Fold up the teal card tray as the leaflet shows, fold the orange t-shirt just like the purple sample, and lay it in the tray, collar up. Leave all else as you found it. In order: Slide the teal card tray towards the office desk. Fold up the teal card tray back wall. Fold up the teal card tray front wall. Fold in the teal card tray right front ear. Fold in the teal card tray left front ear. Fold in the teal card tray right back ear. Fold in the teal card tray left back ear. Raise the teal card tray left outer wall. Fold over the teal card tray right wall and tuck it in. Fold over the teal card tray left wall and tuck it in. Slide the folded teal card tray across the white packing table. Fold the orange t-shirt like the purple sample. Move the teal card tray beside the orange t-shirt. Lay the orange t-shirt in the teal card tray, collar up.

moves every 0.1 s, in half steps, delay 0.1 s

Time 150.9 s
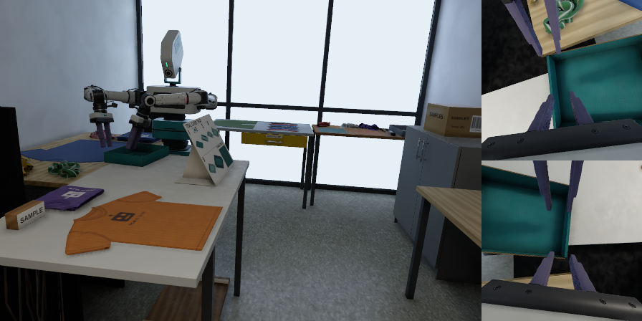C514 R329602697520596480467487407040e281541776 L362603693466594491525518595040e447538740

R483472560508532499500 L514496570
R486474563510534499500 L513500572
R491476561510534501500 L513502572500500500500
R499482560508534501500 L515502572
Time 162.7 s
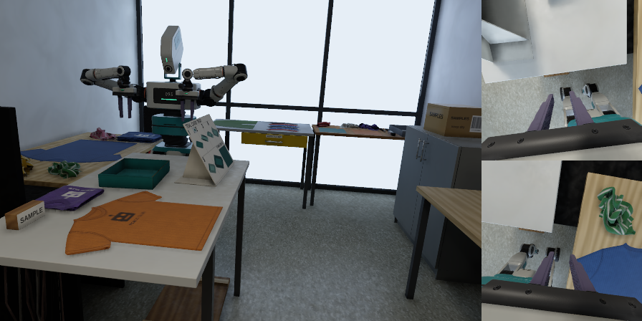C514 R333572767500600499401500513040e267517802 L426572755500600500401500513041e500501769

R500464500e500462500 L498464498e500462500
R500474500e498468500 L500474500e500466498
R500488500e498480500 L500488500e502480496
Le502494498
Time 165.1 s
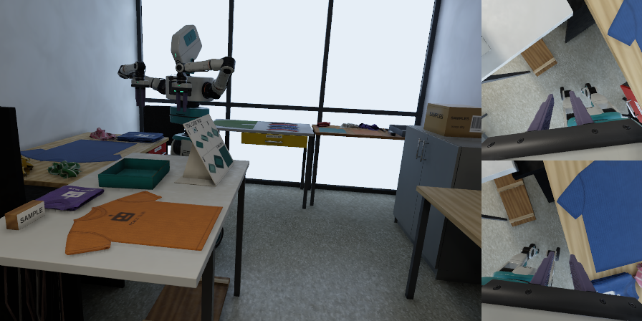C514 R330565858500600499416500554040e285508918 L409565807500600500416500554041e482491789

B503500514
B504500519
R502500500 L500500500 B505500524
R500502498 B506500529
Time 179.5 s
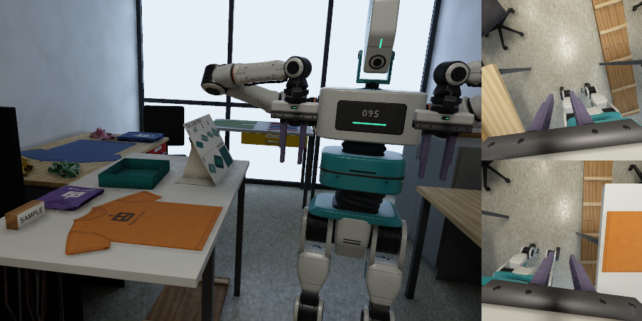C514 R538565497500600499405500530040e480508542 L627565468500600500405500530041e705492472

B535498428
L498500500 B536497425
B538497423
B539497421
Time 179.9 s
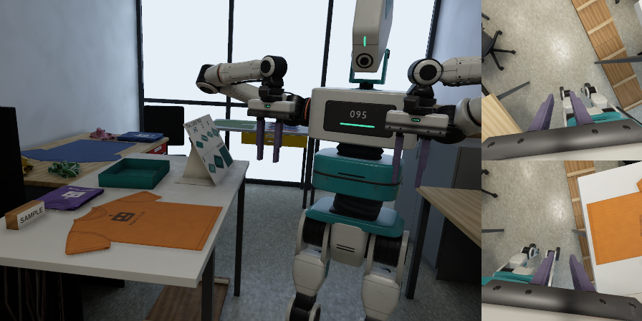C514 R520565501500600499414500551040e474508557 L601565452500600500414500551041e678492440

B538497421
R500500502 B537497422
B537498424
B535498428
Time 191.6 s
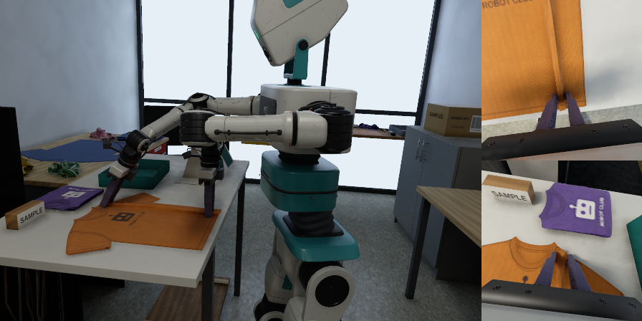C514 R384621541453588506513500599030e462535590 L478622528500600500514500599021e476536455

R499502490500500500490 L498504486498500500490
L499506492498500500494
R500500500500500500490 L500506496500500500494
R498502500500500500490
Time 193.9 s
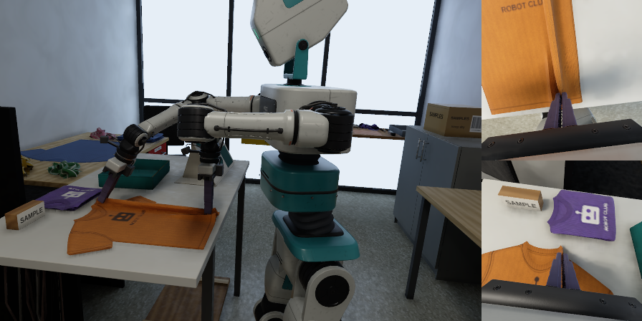C514 R383614535453588503513504599004e461533588 L477616522500600497513503599004e475532452

R494452453490500501500 L494452453492500501500
R492448449490500503500 L494450449490500501500
R492446449490500503500 L494446447488500501500
R494446447488500503500 L492446447486500500500
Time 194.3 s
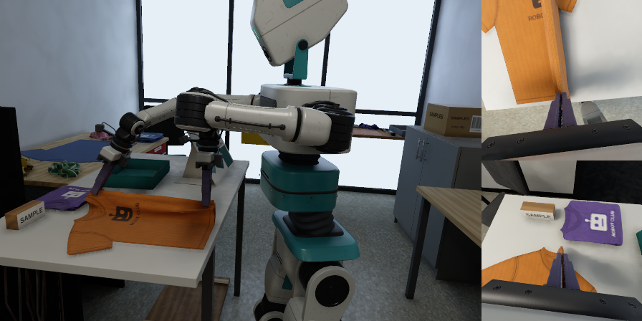C514 R382603524452587496513511599004e460529585 L476605511498599490513511599004e475525446

R492446447488500501500 L492446447488500501500
R492448447490500501500 L492448447490500501500
R492448447490500503500 L492450447490500501500
R492450447492500503500 L492452447490500501500
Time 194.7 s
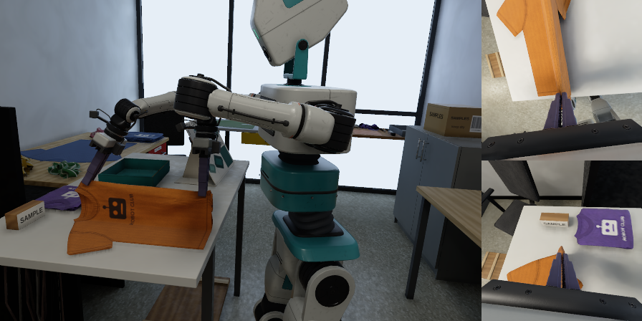C514 R380591512451586489513520597004e459526580 L474593500497598482513518597004e476517438

R494452449494500501500 L492452449492500501500
R494454451494500501500 L494454451494500499500
R493458455494500501500 L493458455494500499500
R493462461496500502500 L495462459494500501500
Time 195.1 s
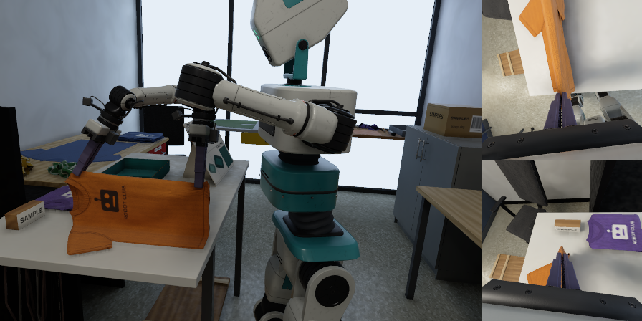C514 R379581501450585484512525596004e458523573 L473583488497597477513523596004e479510430

R494468467 L496470467
R497476473 L497476473
R498484484 L498484482
R497488490 L497490490
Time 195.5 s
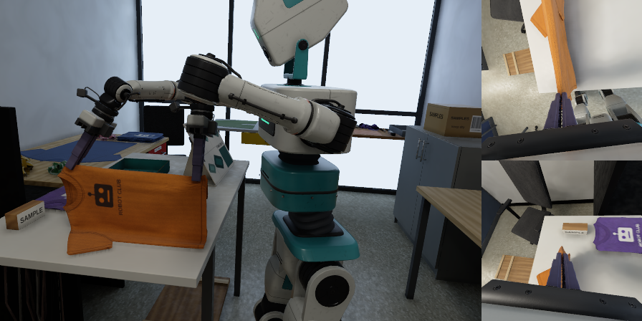C514 R378574494450585483512526596004e458520566 L472576481496597475513525596004e481507424

hold
hold
L500500500
hold
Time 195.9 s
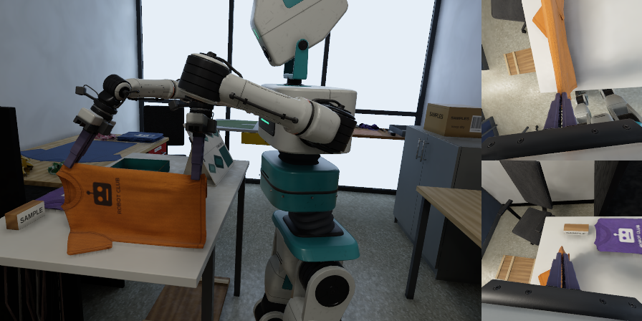C514 R378573493450585483512526596004e458519564 L472576481497597475513526596004e482506423

hold
hold
hold
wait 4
R501506506 L501506506
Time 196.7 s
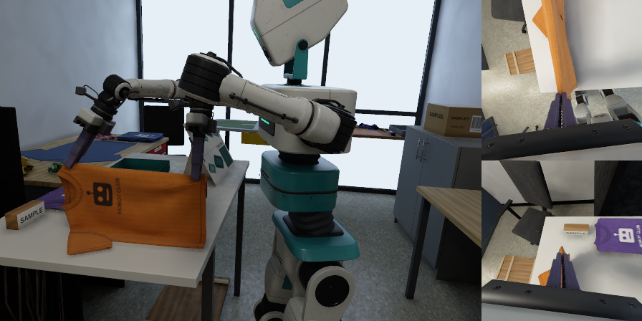C514 R378573494450585483512526596004e458519564 L472576481496597475513525596004e482506423

R502514514e500500516 L502516514
R503526527e501504528 L505526527
R505536539e501508540 L506534537
R507542545498500498500e502516547 L507540545
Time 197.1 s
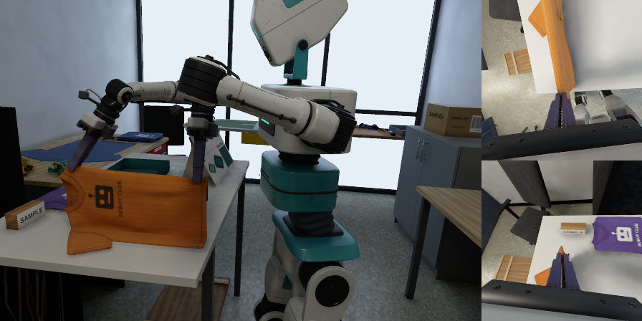C514 R378578498450585483512526596004e458520568 L472580485497597475513526596004e481507426

R506544547 L506544549
R506546549 L508546549
R506548551502500500500 L508546551
R506546551504500500500 L506546551506500499500
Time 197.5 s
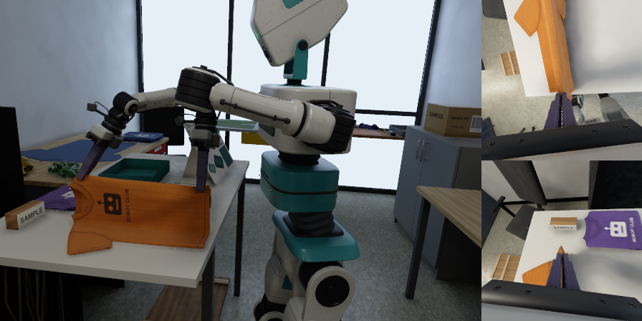C514 R380588509450585483513526596004e459524578 L474590496497597474513526596004e477512437

R508548551504500498500 L508548551510500499500
R506548551506500499500 L508550549510500499500
R506550551506500499500 L508548551510500499500
R506550549506500499500 L506548551512500499500
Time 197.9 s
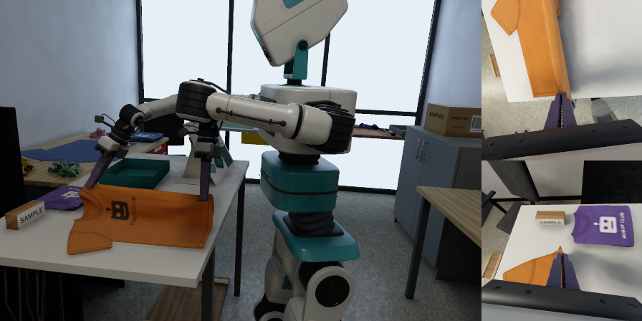C514 R381598520450586486513522597004e460528587 L475601507498598480513520597004e476519446

R507548545506500499500 L506548547512500499500
R507546545506500499500 L507546543512500497500
R507542543506500501500 L507542543512500497500
R505538539504500500500 L505538539510500499500
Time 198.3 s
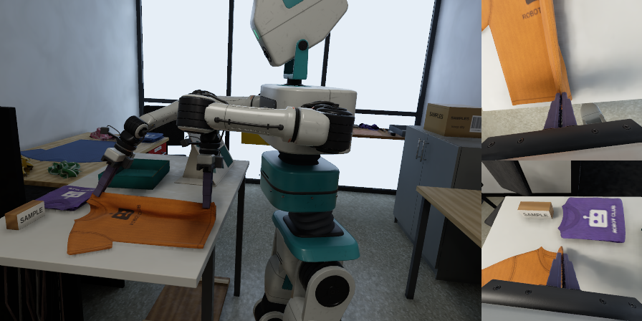C514 R382609530451587490513518598004e462532592 L477611517499599489513511598004e475526451

R504534533504500498500 L504536533508500499500
R503528527 L503530527508500499500
R504524521504502500500 L503522523508500499500
R502518514 L504516515
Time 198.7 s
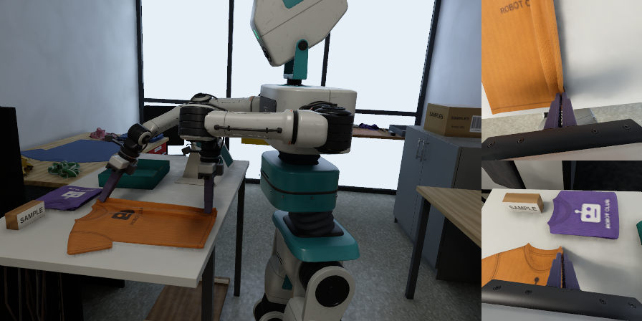C514 R383616537452587493513515598004e464535596 L478618524500600495514505599004e475532455

R501510510 L501510508
L500506504502500500500
R500502500
Re498494498
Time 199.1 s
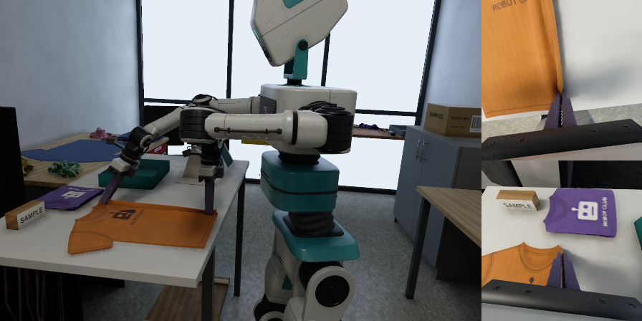C514 R384618539451587494513514598004e464536596 L478620526500600497513503599004e475534456

hold
hold
hold
hold
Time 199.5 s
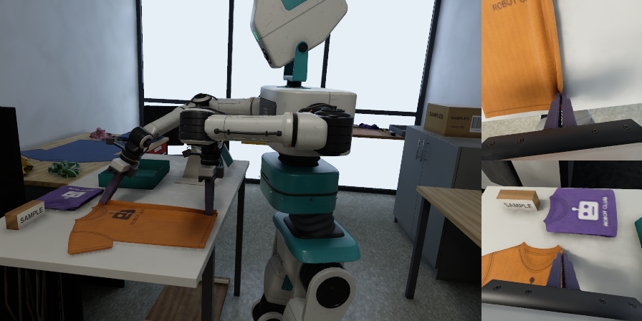C514 R384618539451587494513515598004e464535596 L478620526500600497513503599004e475535455

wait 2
R500500502500500500540 L502500502500500500540
R500498504500500500540 L502498504500500500540
R501498508500500500540 L501498508502500500540
R501496510500500500540 L501498510504500500540
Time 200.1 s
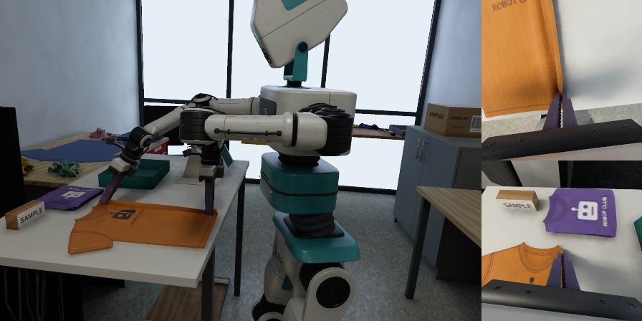C514 R384618539451587494513515598008e464535596 L478620527500600497513503599016e475535456

R501496512500498500532 L501496512502500500524
R503496512 L503494512
R503492512 L503492512502500498500
R501486512 L501488512504500498500
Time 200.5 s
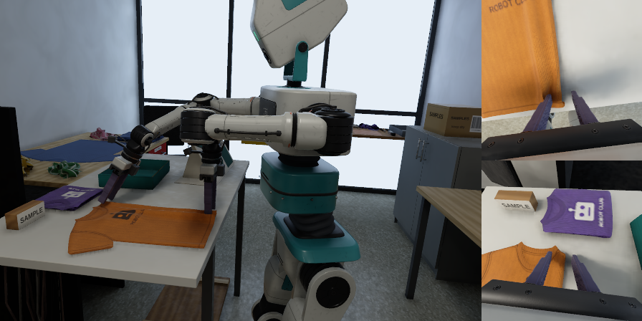C514 R384617542451587493512515598050e465535599 L478619529500600498513502599050e476535457

R501476506 L499478506
R500468500 L500468500
R498462482504500498500 L498462482
R497462459508502497500 L493462461
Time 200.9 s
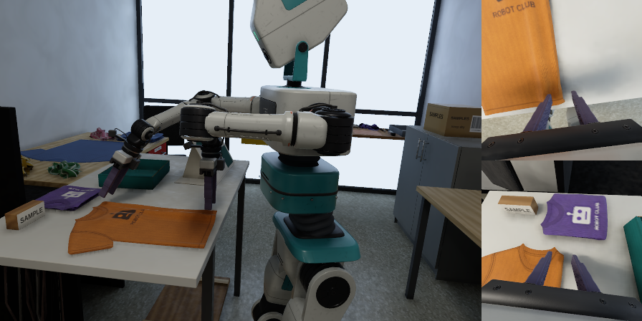C514 R384611543451587494513514598050e466533601 L478613530500600500513500599050e476533457

R495472445510502497500 L489470444
R493482441508500499500 L491482440
R491490439506500501500 L491492439
R492498435506500501500 L492498437
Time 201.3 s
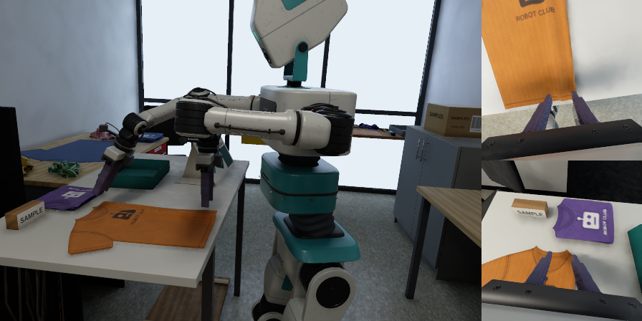C514 R383605531452588500513508599050e462530590 L476608518500600500513500599050e475528445

R492502433 L490500432
R490500432504500498500e487500428 L490502432
R490500434506500499500e491498424 L492502433
R490500432 L492502433
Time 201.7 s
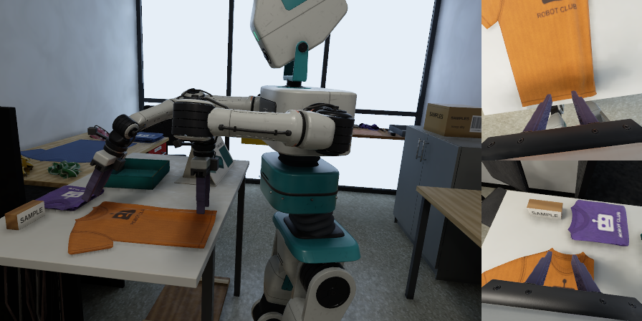C514 R381605516453588503513504599050e458530574 L474608503500600500513500599050e476527431

R492502433504500500500 L490500432
R492502437504500500500 L491500439
R495500461 L495500461
hold
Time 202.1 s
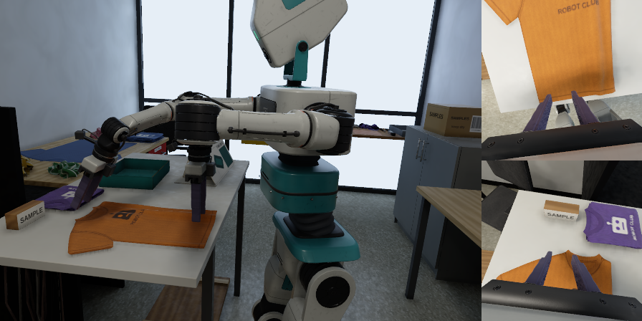C514 R379606502453588506513501599050e457532557 L473608489500600501513499599050e480527417

hold
hold
hold
hold
